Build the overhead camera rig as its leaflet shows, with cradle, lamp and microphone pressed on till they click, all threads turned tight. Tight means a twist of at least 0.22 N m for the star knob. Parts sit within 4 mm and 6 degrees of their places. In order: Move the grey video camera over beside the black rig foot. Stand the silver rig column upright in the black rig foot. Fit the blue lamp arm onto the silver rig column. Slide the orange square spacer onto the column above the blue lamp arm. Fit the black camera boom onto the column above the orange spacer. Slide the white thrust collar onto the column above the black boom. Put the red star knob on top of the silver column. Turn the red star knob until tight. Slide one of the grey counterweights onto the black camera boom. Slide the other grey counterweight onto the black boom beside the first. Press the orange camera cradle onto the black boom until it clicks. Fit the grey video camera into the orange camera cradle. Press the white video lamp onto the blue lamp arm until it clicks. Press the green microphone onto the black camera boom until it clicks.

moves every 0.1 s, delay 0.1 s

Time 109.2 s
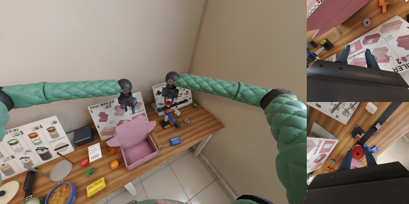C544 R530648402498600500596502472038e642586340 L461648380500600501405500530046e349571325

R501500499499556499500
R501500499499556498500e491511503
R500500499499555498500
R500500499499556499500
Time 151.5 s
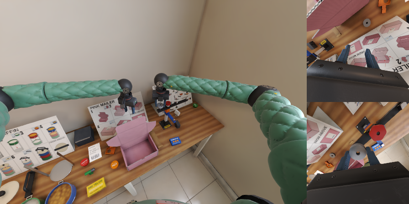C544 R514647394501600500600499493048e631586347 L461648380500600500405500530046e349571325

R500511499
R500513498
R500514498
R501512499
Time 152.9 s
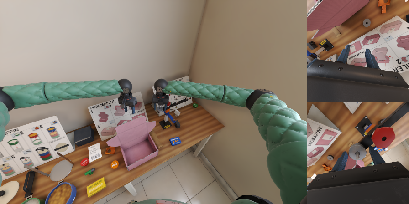C544 R515657394501600500600499493066e631591346 L461648380500600500405500530046e349571325

hold
hold
R500497498 L498498497500498500500
R500495498e495497504 L496498496500496500522
R500491499 L491500493499491500500
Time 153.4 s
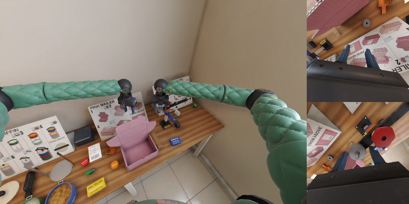C544 R514656393502600500600499493066e631591346 L460648380500600500404500528046e349571325

R500487499 L485503489497486500500
R502481498 L481510487495478500500
R505476497 L479519486494472500500e490512487
R513474495 L480531485493466499500e490518485
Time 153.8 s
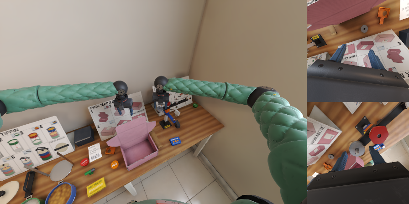C544 R515650393502600500600498493066e631587347 L454652376501600495400501502068e345572320

R522479492 L483538486493464498500e492523485
R532488488 L486546488493463498500e495527486
R542496486500500501500 L489552491493463497500
R547508484 L493553492495466496500
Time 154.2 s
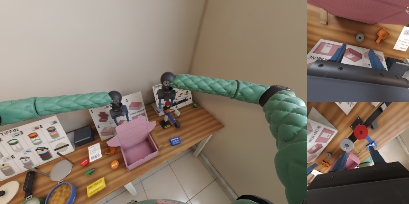C544 R526643390501600501600499494066e640583342 L447670371509599486414501449068e340581312

R550519482 L493552493496470497500
R548527482 L495546495497477497500e503525492
R546532484 L497541496498483497500
R540533486 L499530497499491498500
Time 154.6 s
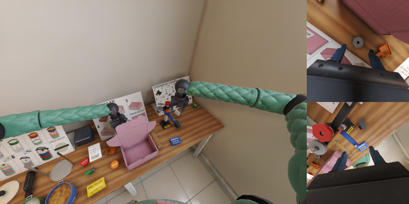C544 R546652383500600501600500493066e657583328 L443692369520597486441500419068e338593305

R535533487499500500500e519504477 L500522497500495499500
R526525490 L501511498
R519517493500500500500 L500504499
R511510495 L500501499
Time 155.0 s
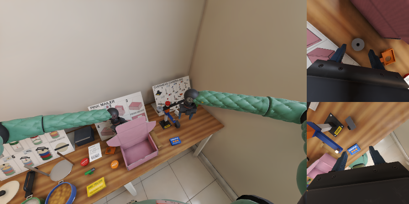C544 R560665379500600500600500494066e666585317 L443700368522597487447501415068e338598304

R506505497
hold
hold
hold
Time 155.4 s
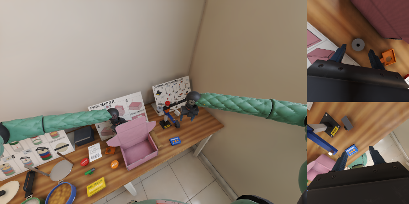C544 R563668378500600500600500494066e668585314 L443701368522597487447501415068e339598304

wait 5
L499500499
L500502499
L500506497499500501500
L501510496
L502514496
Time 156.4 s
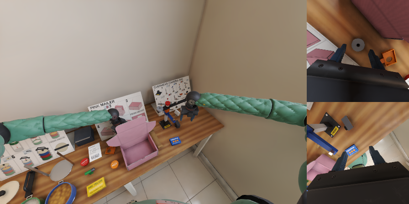C544 R562668378500600500600500494066e668585314 L443702368522597486447500415068e339599304

L503517496
L503517497e510509507
L503515497
L502511497
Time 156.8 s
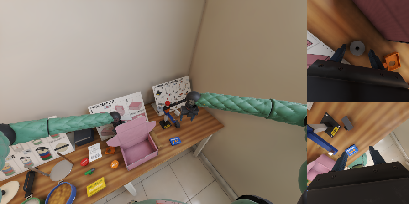C544 R562668378500600500600500494066e668585314 L445710367521597486447499415068e341603305

L502508497
L501503498
L500501499
hold
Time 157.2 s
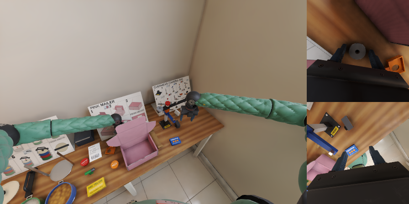C544 R562668378500600500600500494066e668585314 L446714366521597486447500415068e343605305

L500499499500500500460
L500498499500500500460
L500498499500501500460
L500499499500501500490
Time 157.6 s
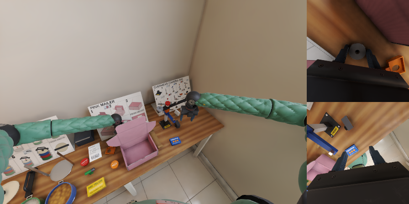C544 R562668378500600500600500494066e668585314 L446714366521597486447499415049e343605305

L500499499500500500490
L500499499500500500490
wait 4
L499497499
L500495499
L500490499
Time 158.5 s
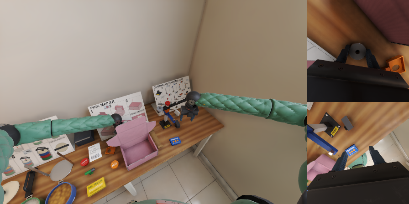C544 R562668378500600500600500494066e668585314 L446714366521597486446499416049e343605305

L501484500
L503475501
L507467502500501500500e501489508
L513460505500502500500e504486513
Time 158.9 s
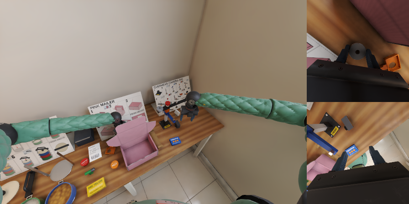C544 R562668378500600500600500494066e668585314 L447708366521597486446499416049e342602305

L518455508500503500500e507486517
L525452510500504500500e512488521
L530451512500504499500e516487525
L533451513500504499500e520487528
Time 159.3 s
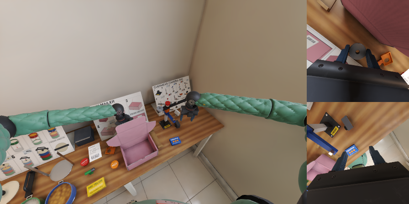C544 R563668378500600500600500494066e668585314 L454689370521597485442500418049e343596311

L534451514500505500500e523487530
L536453515500506500500e527487532
L538454516500505499500e530488532
L539458516500505499500e533489532
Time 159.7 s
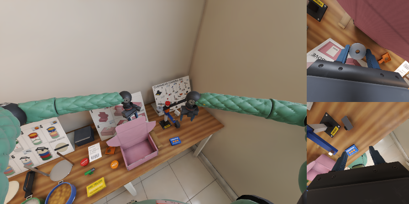C544 R562668378500600500600500494066e668585314 L470668376520597484436500423049e352589323

L541461517500505500500
L542464517500505500500
L542467517501505499500
L537474515501504499500
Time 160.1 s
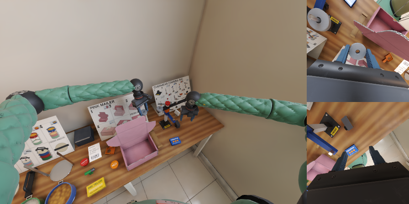C544 R562668378500600500600500494066e668585313 L487652384519596482431500428049e365583336

L530480512500503500500e533494521
L521487508500502500500e526494516
L514491506
L506495502501501499500
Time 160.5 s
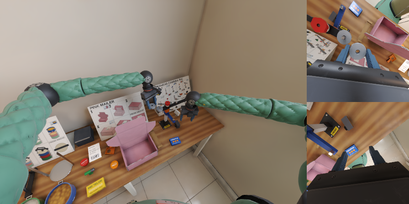C544 R562668377500600500600500494066e667585313 L501644390518596481427500431049e377580344

L502497500
L500499499
hold
hold
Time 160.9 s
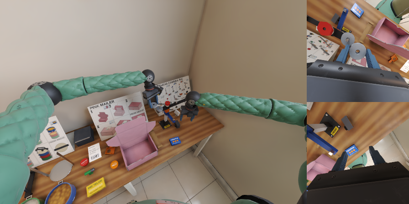C544 R562668377500600500600500494066e667585313 L503643391519596482427501432049e379580345

hold
hold
hold
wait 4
L502498499
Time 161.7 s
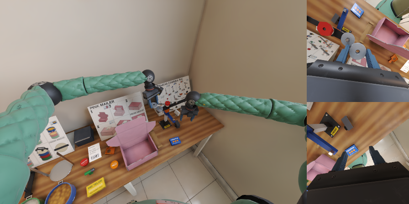C544 R562668377500600500600500494066e668585313 L503643391519596482427501432049e379580345

L506497500
L514497502
L520498503
L521499503
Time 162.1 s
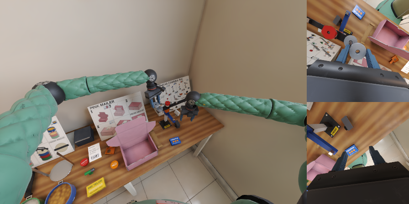C544 R562668377500600500600500494066e668585313 L508643392519596481427501432049e382580346

L516500503
L509501501
L502502499
L499503499
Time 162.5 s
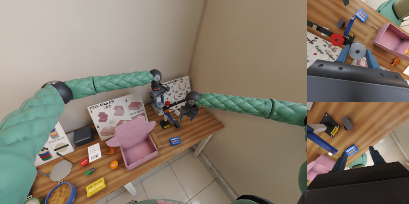C544 R562668377500600500600500494066e667585313 L514644393519596481427501432049e388581349

L498503499
L499503499
L500503499
L500505498
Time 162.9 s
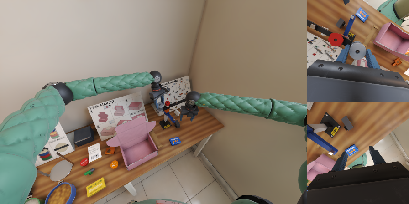C544 R562668377500600500600500494066e667585313 L514646393519596482427501432049e389583349

L499506498
L499507498
L499507499
L499506499e507504502
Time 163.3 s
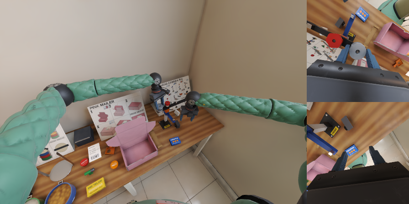C544 R562668377500600500600500494066e667585313 L514650393519596481427501432049e389584349

L499504499e507503502
L499501499e507503502
hold
L499499499
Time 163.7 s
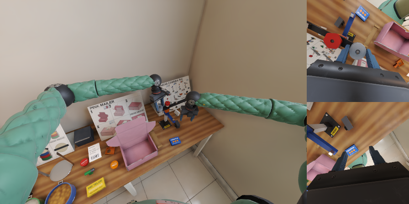C544 R562668377500600500600500494066e667585313 L514652393518597481427501432049e390585349

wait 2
L499500499500500499517
hold
L499500499500500500500
hold
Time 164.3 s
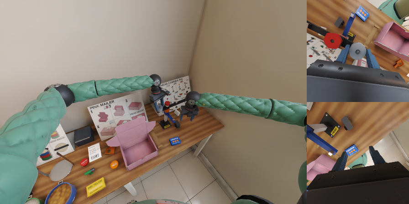C544 R562668377500600500600500494066e667585314 L514652393519596481427501432057e390585349

hold
hold
L499498498
hold
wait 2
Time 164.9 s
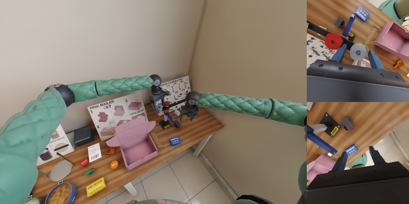C544 R562668377500600500600500494066e667585313 L514652393519596481427501432066e390585349

R500500497 L499497499
R501501494 L499495499
R504505489 L498491499
R507508484 L496487499500501500500
R511513477 L492482497500505500500
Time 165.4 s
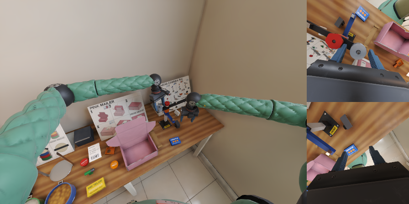C544 R563669375500600500600500494066e668585312 L514651393519596481427501432066e389584349

R514517472 L488480495501509500500
R515520468 L480479493502516501500
R515519469 L472480490502523501500e488485498
R511515474 L465482486503529501500e484483496
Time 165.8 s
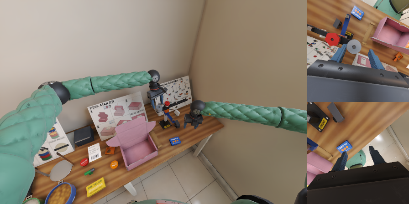C544 R569677364500600500600500494066e674586303 L508643392515597480418501443066e385580348

R509511480 L459484484503534501500
R505506488 L457486482503537501500
R502503494 L457487482504538501500
R500500497 L457487482504539500500e474484487
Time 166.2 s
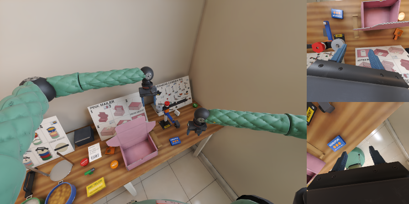C544 R573682356500600500600500494066e677586298 L492637386504598480401502489066e374573344

R500499498 L457488482504539500500
L458491483504539499500
L461495484503538499500
L463503484503538498500
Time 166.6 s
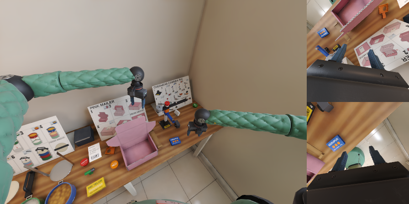C544 R574683356500600500600500494066e678586297 L474632379496599488412502547066e360566336

L466512486503538497500e474500478
L468521487502539497500
L470527487502539497500
L472531488501538496500
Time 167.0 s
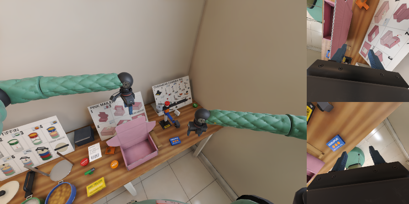C544 R574683356500600500600500494066e678586297 L459637373494600495452502588066e347566325

L472534487501539496474e481511477
L473534487500539496500e482508478
L474533487500538496500e484508479
L473535487499539496500e484508479
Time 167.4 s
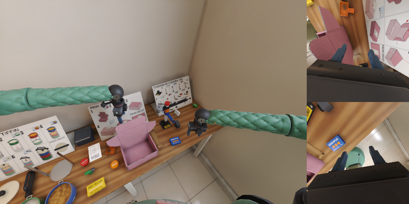C544 R574683356500600500600500494066e678586297 L448652368499600498508502600064e338570314

L473534487499538496500
L472534486498539496500
L473533486498538497500
L474534486497537497500
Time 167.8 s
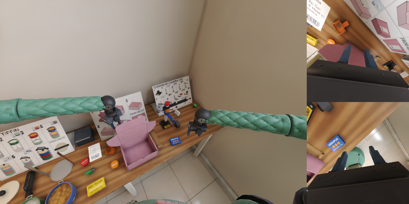C544 R574683356500600500600500494066e678586298 L436667363503600496563501578040e331573304

L474534487497537497500e497504494
L476535488497534498500
L478536488497530499500
L483535490498523499500
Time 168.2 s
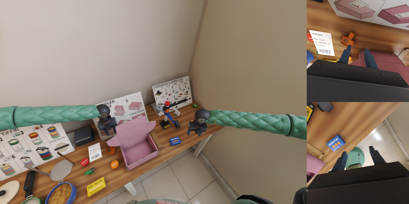C544 R574683356500600500600500494066e678586298 L426683357503599489594501534040e328576299

L488532493499517499500
L493524495499509499500
L497517497500504500500
L499510498
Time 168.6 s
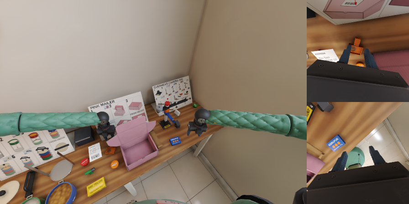C544 R574683356500600500600500494066e678586298 L420697354501599486600500508040e329580299

L500505498
L500501499500500500500
hold
hold
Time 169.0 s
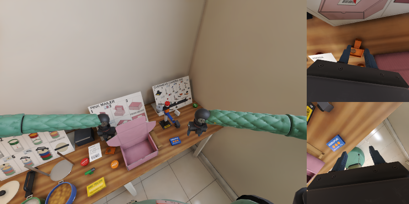C544 R574683356500600500600500494066e678586298 L420701354501599486600500506040e330582299

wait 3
L500500499
L500502499
L499506498
L499510498e505504506
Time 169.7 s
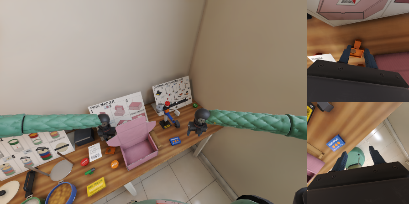C544 R574683356500600500600500494066e678586298 L420702354501599486600500506040e330582300

L500515497e507507508
L500518497501500500500e507509507
L500518496
L500515497
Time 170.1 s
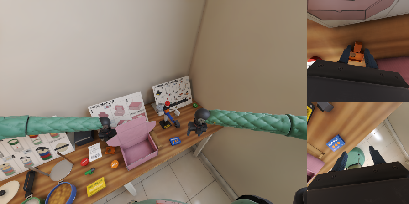C544 R574683356500600500600500494066e678586298 L420709353501599486600500507040e331585301

L500512497
L500507498
L500504498
hold
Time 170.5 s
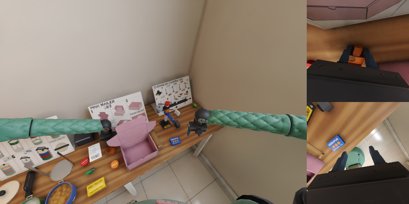C544 R574683356500600500600500494066e678586298 L420714353501599486600500507040e333588301

hold
L499499499500500500460
hold
hold
hold
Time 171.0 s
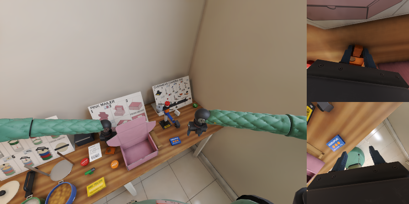C544 R574683356500600500600500494066e678586298 L420714352501599486600500507023e333588301

hold
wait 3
L500497499
L500495499
L500490499
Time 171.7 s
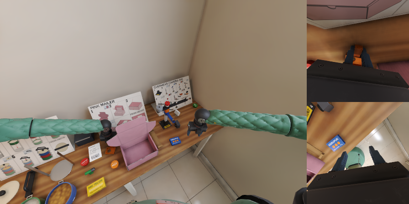C544 R574683356500600500600500494066e678586298 L420714352501599486600500507021e333588301

L500483500
L501473501500499500500
L504466504500498500500
L508462510500496500500
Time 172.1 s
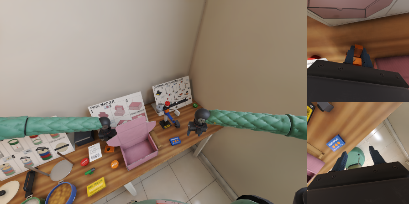C544 R574683356500600500600500494066e678586298 L420705353501599487600500508021e331585300

L513459517499493500500e505486513
L520461526499489500500e512488522
L526464535500486500500e518492528
L531469541500484500500e524497533
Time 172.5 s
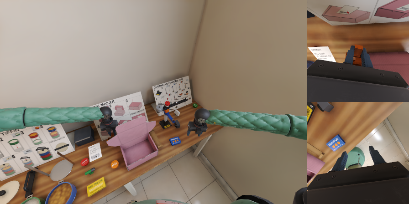C544 R574683356500600500600500494066e678586298 L427689363503599486598500521021e332579304

L533471544500483500500e527500534
L534472545500482500500e529498535
L534473545500482500500
L534473545500482500500
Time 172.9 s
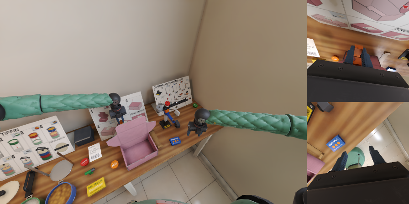C544 R574683356500600500600500494066e678586297 L442676382506599487589500546021e341576317

L533473544501482500500
L533473545501482500500e535495532
L533473546501482500500
L534472546500482500500
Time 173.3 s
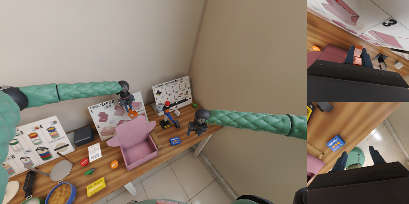C544 R574683356500600500600500494066e678586297 L455667400509599489576501565021e355574330

L535474543500482499500
L538475538501482500500e544497529
L542477532501481500500e544495527
Re497499505 L547481522501481500500e544497526
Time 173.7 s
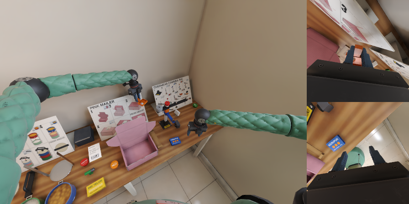C544 R574683355500600500600500494066e678586297 L473654421512599492552501586021e370572342

L551485513501482500500e546501523
L557486506501482500500e547502521
L559489501500482499500e547502519
L561491497500482499500e548503517
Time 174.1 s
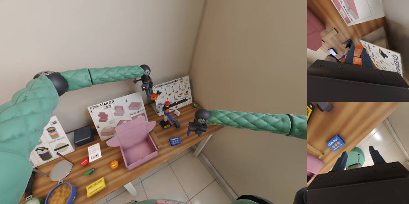C544 R574683355500600500600500494066e677586297 L496649426513599496526500597021e387570351

L562491496500482500500e553502517
L561491496501482500500e554504515
L560490496501482499500e554503513
L561491496500482499500e557501511
